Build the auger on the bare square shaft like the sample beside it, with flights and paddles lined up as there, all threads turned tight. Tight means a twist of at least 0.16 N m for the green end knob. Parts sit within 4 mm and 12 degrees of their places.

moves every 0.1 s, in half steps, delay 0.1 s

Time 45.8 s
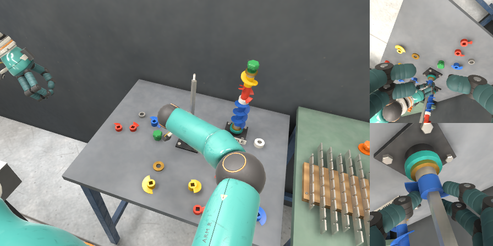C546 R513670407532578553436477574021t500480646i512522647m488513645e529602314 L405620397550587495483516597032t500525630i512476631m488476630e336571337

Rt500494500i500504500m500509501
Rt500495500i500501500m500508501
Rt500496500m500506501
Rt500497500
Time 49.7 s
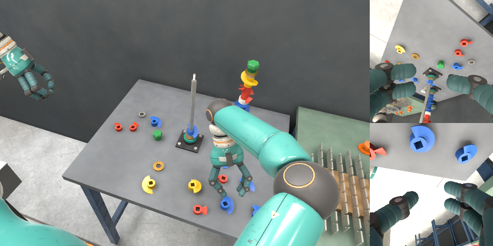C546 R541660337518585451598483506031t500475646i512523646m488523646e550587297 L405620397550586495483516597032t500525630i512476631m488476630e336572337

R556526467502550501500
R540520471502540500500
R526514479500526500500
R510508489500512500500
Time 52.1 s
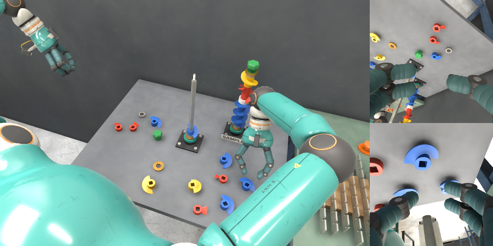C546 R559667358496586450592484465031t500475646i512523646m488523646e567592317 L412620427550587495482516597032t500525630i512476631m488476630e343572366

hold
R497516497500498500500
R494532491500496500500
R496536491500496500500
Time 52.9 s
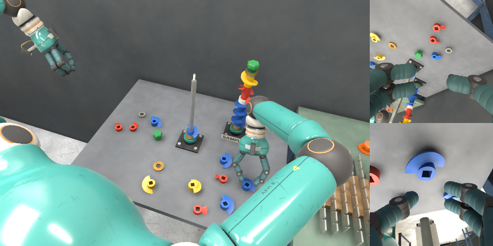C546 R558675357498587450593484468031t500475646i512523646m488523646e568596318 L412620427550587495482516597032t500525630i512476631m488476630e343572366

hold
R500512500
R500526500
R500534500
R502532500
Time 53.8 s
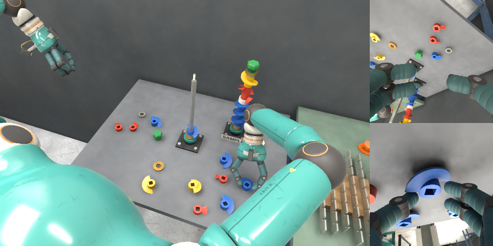C546 R558683357498587450593484468031t500475646i512523646m488523646e568601319 L412620427550587495482516597032t500525630i512476631m488476630e343572366

hold
Rt500506500i500495500m500496500
hold
Rt500506500i500495500m500496500
Rt500501500i500499500m500496501
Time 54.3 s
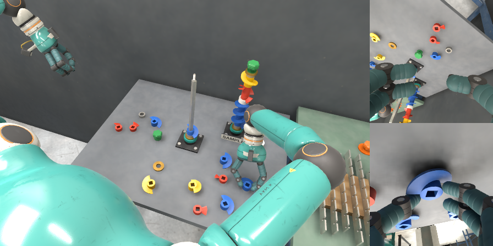C546 R559683357498587450593484468024t500479646i512521647m488521646e568601319 L412620427550587495482516597032t500525630i512476631m488476630e343572366

Rt500503499i500498499m500499500
Rt500506497i500495498m500498499
Rt500509497i500492498m500496498
Rt500509497i500492498
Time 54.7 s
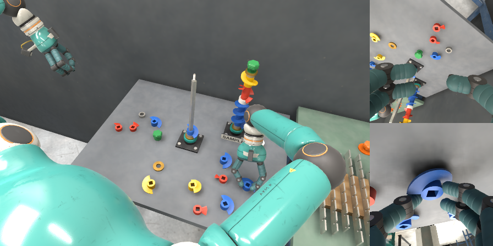C546 R559683357498587450593484468021t500481646i512521647m488518646e568601319 L412620427550587495482516597032t500525630i512476631m488476630e343572366

Ri500491497
Ri500489497m500498500
hold
Rm500499500
hold
R500494500
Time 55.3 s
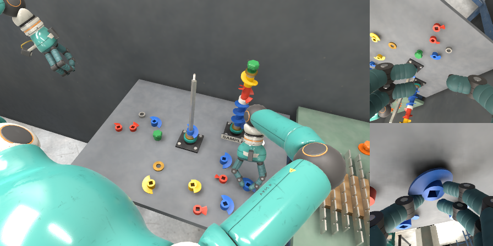C546 R559683357498587450593484468017t500483645i512521647m488514645e568601319 L412620427550587495482516597032t500525630i512476631m488476630e343572366

R500484500
R498472500500498500500
R498460500498494500500e496472499
R497446503498480499500
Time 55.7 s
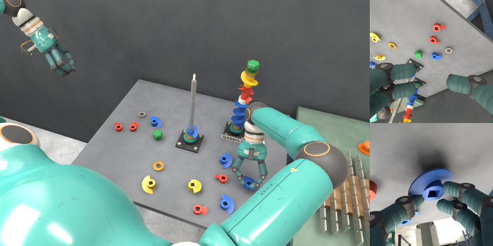C546 R558680357498587450593484468017t500483645i512521647m488514645e568599318 L412620427550587495482516597032t500525630i512476631m488476630e343572366

R491430506500462498500
R486420510502450500500
R483416515500446500500
R480418518500444500500
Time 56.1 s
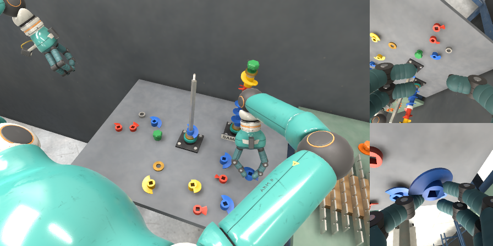C546 R557666358511587451598483492017t500483645i512521647m488514645e566590318 L412620427550587495483516597032t500525630i512476631m488476630e343572366

R476418520500444500500e476446502
R477418522500444500500
R475418523500444498500e470440497
R473420523502444500500e467436494
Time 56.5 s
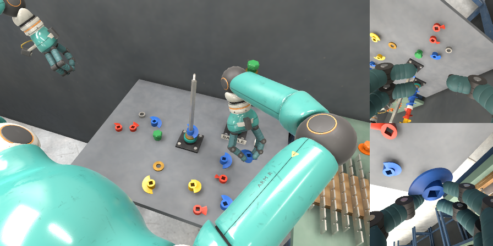C546 R553648363530587460593483532017t500483645i512521647m488514645e561579319 L412620427550587495482516597032t500525630i512476631m488476630e343572366

R473420525502444500500e471442491
R473424525500446500500e477456489
R470424526500444500500
R468424529500444500500
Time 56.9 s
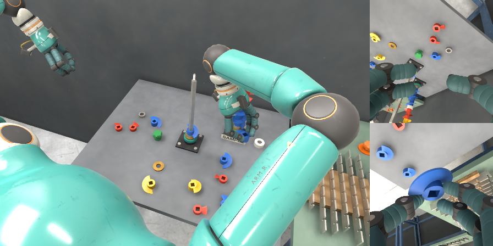C546 R548631368543587476572482567017t500483645i512521647m488514645e555567317 L412620427550587495483516597032t500525630i512476631m488476630e343572366

R469424531502444500500
R469426533502444501500
R467428533500444502500
R464432536500444500500e482474492
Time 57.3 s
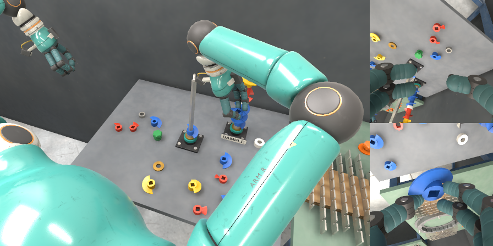C546 R541614376549587497538482591017t500483645i512521647m488514645e552561315 L412620427550587495483516597032t500525630i512476631m488476630e343572366

R460434539500444500500e485482498
R456440544502444501500t500506498i500488496
R455450549500444502500
R452462554500444502500
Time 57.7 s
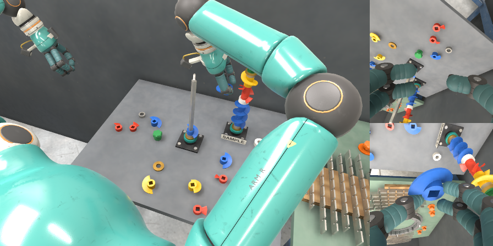C546 R532600385545587517498481598017t500483645i512521647m488514645e549557314 L412620427550587495482516597032t500525630i512476631m488476630e343572366

R445478559500444502500
R445496559502444501500
R447512559502446501500e489516523
R455520549500454502500
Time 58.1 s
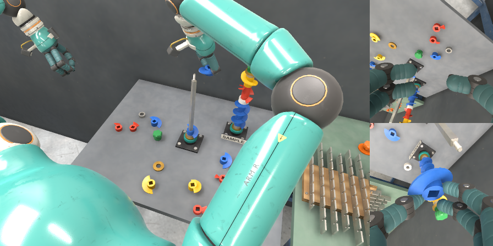C546 R521595398534588534459481589018t500483645i512521647m488514645e545558319 L412620427550587495482516597032t500525630i512476631m488476630e343572366

R468518535500466500500
R481512521500478500500
hold
R498500500502498501500
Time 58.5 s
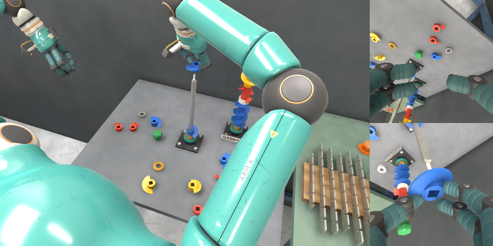C546 R514598406523588541437481575018t500483645i512521647m488514645e543562323 L412620427550587495482516597032t500525630i512476631m488476630e343572366

hold
hold
R500514502500500500500
R501528504500498500500
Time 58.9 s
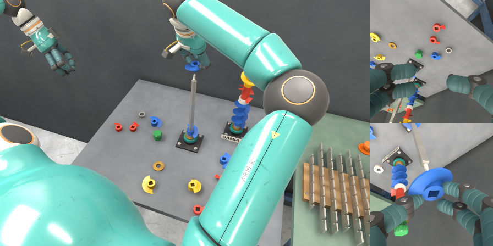C546 R513598406522588543436480574018t500483645i512521647m488514645e544562323 L412620427550587495482516597032t500525630i512476631m488476630e343572366

R500538502
R500540500
R500542500
R500544500e509512502
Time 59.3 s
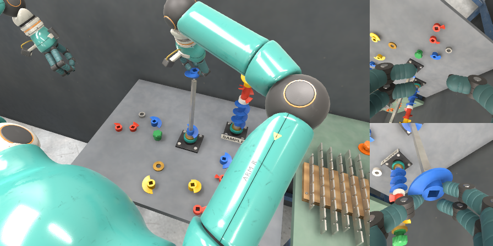C546 R513606407522588543435480574018t500483645i512521647m488514645e546565324 L412620427550587495482516597032t500525630i512476631m488476630e343572366

R500552500e509516504
R500564500e512524507
R500584500e515530509
R500598500
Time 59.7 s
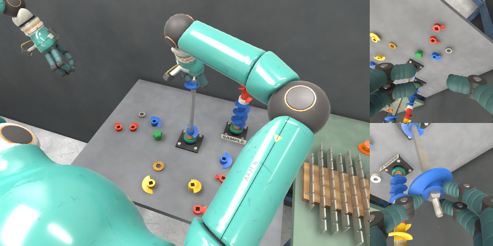C546 R513617407522588543436480574018t500483645i512521647m488514645e548569325 L412620427550587495483516597032t500525630i512476631m488476630e343572366

R500608498
R500610498
R500608500e507550519
R500606500e504548517
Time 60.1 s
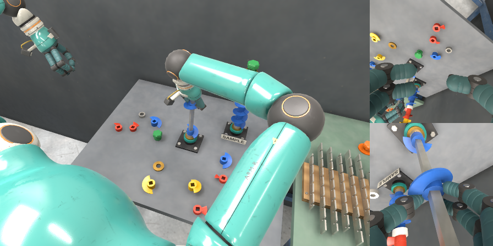C546 R513639407522588543435480574018t500483645i512521647m488514645e551579328 L412620427550587495482516597032t500525630i512476631m488476630e343572366

R500596500e502544516
R500582500
R500560500
R500540498t500504499i500491497
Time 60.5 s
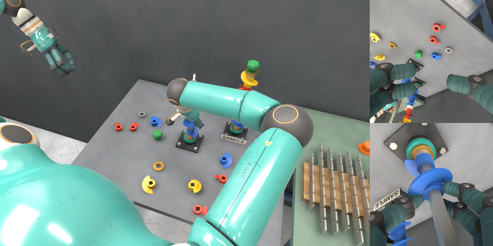C546 R513660407522588543435480574018t500483645i512521647m488514645e552588332 L412620427550587495482516597032t500525630i512476631m488476630e343571366

R500518500t500501500i500497499
Rt500499500i500501500m500501500
Rt500498500i500502500m500502500
Rt500497500i500503500m500504500
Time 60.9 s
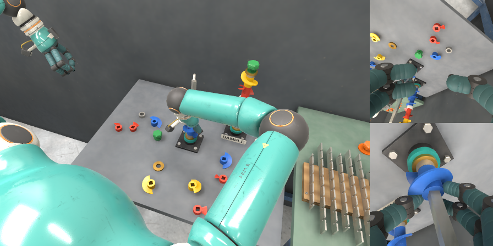C546 R513665407522588543435480574019t500482645i512522647m488514645e552592333 L412620427550587495482516597032t500525630i512476631m488476630e343571366

Rt500496500i500504500m500505500
Rt500495500m500507501
Ri500500499m500506501
Ri500499500m500505501
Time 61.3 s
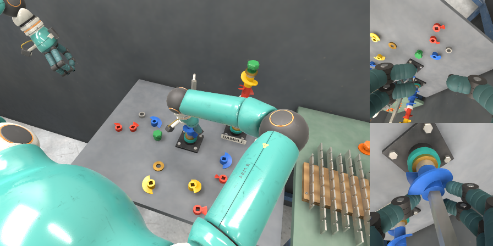C546 R513665407522588543435480574028t500477646i512526647m488519645e552592333 L412620427550587495482516597032t500525630i512476631m488476630e343571366

Rt500499500
Ri500499500
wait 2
R497490497
R490480492
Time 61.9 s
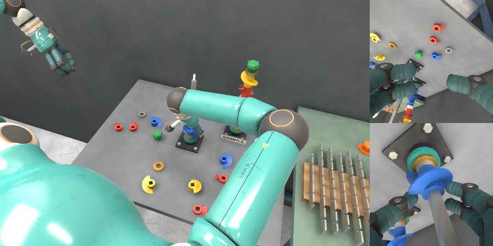C546 R513665407522588543435480574032t500475646i512524647m488524646e552592333 L412620427550587495482516597032t500525630i512476631m488476630e343571366

R480470485
R467462475
R451456463e482462501
R441454455t500501500
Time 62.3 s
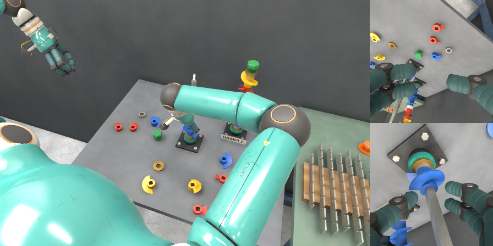C546 R508658403522588543435480574032t500475646i512524647m488524646e551588332 L412620427550587495482516597032t500525630i512476631m488476630e343571366

R448462458500504500500i500499500
R468474463500506498500
R500484459499514496500
R531488453503522495500
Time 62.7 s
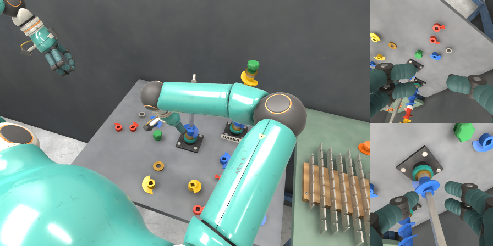C546 R499651394524587543438480576031t500476645i512524647m488524646e547581333 L412620427550587495483516597032t500525630i512476631m488476630e343571366

R562502453505530495500
R583518462504534493500e532496473
R591540477502536491500
R591552491502538491500
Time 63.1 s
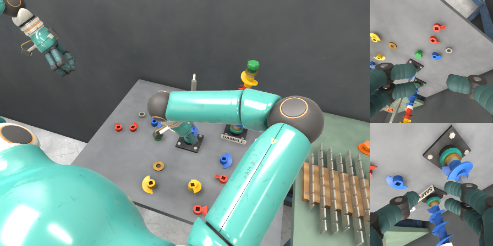C546 R513652385537584539455480587030t500476645i512524647m488524646e552579328 L412620427550587495483516597032t500525630i512476631m488476630e343572366

R588562504501538489500
R583566510503538489500
R581566508501536489500
R578560505502534491500e502536510
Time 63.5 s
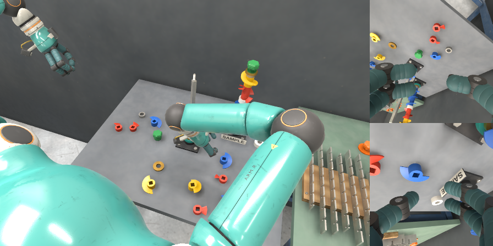C546 R532666385552581527480481596030t500476645i512524647m488524646e555587328 L412620427550587495482516597032t500525630i512476631m488476630e343572366

R564544500500528494500e503526505
R545528497500518494500
R522514496501508496500
R506502499
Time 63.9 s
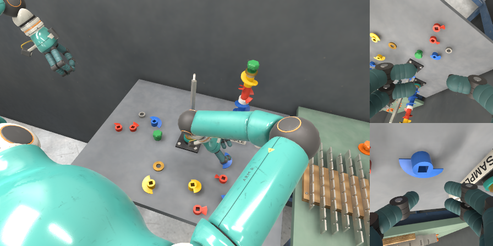C546 R544674384560578517496481598030t500476645i512524647m488524646e557593329 L412620427550587495483516597032t500525630i512476631m488476630e343572366

R500500498500500500500
hold
hold
R493504498
R488510495
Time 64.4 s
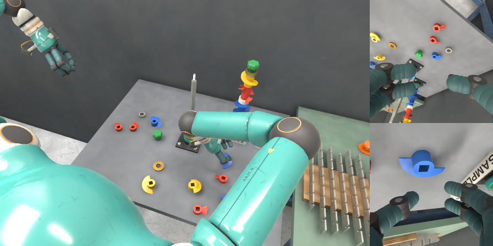C546 R544674384561578517497481598030t500476645i512524647m488524646e557593329 L412620427550587495482516597032t500525630i512476631m488476630e343572366

R489516497
R496520499
R500526500
R500530500
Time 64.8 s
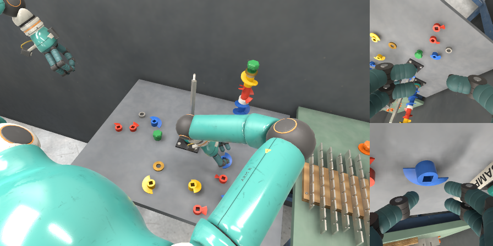C546 R543678383561578517496481598030t500476645i512524647m488524646e556596331 L412620427550587495482516597032t500525630i512476631m488476630e343572366

R500526500
R500518500500500502500
hold
hold
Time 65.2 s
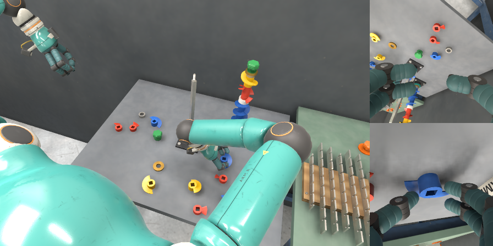C546 R543683383560578517497481598030t500476645i512524647m488524646e556599331 L412620427550587495482516597032t500525630i512476631m488476630e343572366

hold
Rt500505500i500495500m500496500
hold
Rt500505500i500495500m500496500
Rt500501500i500499500m500496501
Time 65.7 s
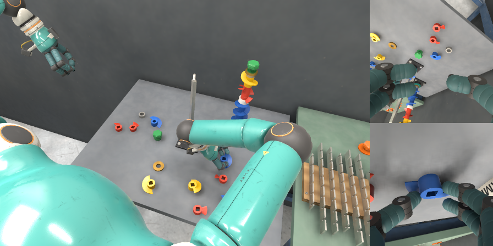C546 R543683383560578517497481598024t500479646i512521647m488521646e556599331 L412620427550587495482516597032t500525630i512476631m488476630e343572366

Rm500499501
Rt500504499i500496499m500499500
R500502500t500508497i500493498m500497498
Rt500510497i500492498m500496498
Rt500508497i500492497
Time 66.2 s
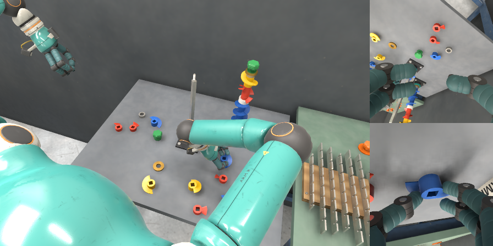C546 R543683383560578517497481598020t500482645i512521647m488517646e556599331 L412620427550587495482516597032t500525630i512476631m488476630e343572366

Ri500490497m500497499
Rt500507498
Ri500489497
hold
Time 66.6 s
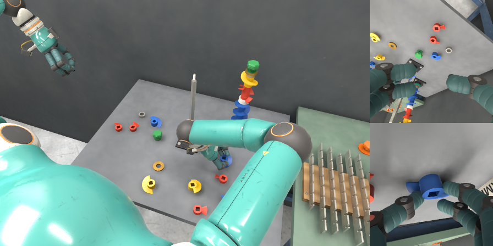C546 R543683383560578517497481598018t500483645i512521647m488514645e556599331 L412620427550587495482516597032t500525630i512476631m488476630e343572366

R500494500
R500486500
R500470500
R498456500500498500500e502464491
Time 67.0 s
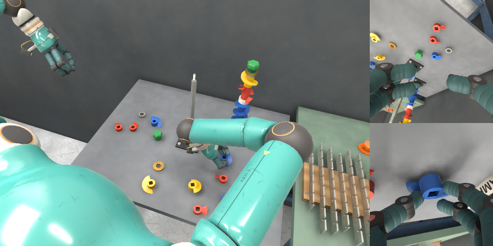C546 R542681383560578517497481598018t500483645i512521647m488514645e556599331 L412620427550587495482516597032t500525630i512476631m488476630e343572366

R495436503500492500500
R491418506500486500500
R488404509500482500500
R485398512500480500500
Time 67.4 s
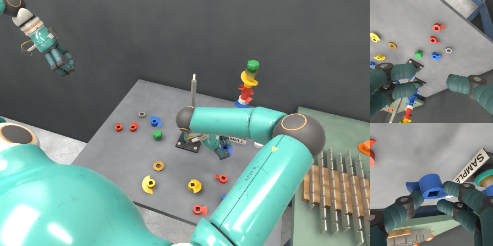C546 R541666384558578522489481598018t500483645i512521647m488514645e557590328 L412620427550587495482516597032t500525630i512476631m488476630e343572366

R483396513502478501500e502436468
R485396512502478501500
R485396512500480500500
R483398513500480500500
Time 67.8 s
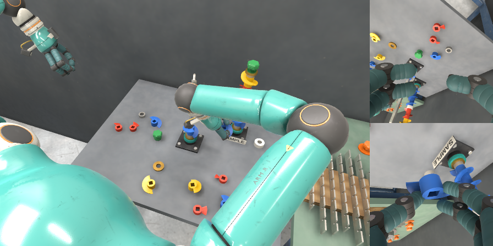C546 R537644387554578532474480594018t500483645i512521647m488514645e558577321 L412620427550586495482516597032t500525630i512476631m488476630e343572366

R481396515500480502500e496454470
R481396515500478502500e495456470
R481396515500478502500e491460473
R479398516502480500500e490464478
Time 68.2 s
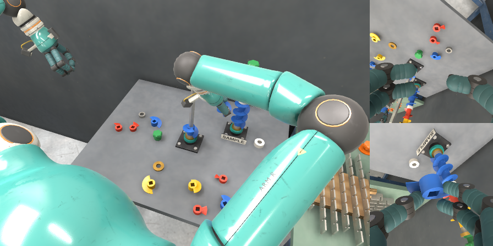C546 R533621390547579540460479589018t500483645i512521647m488514645e557567315 L412620427550587495483516597032t500525630i512476631m488476630e343572366

R476400519502480500500e484466486
R471402522500480502500e480470493
R465418525500480502500e476476502
R462442530500484500500
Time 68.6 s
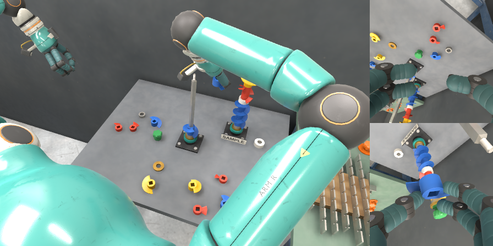C546 R528600395540579547447478582018t500483645i512521647m488514645e554560312 L412620427550587495482516597032t500525630i512476631m488476630e343572366

R456470536500486500500
R446500541500484502500
R448516540502486501500
R460520531502490500500
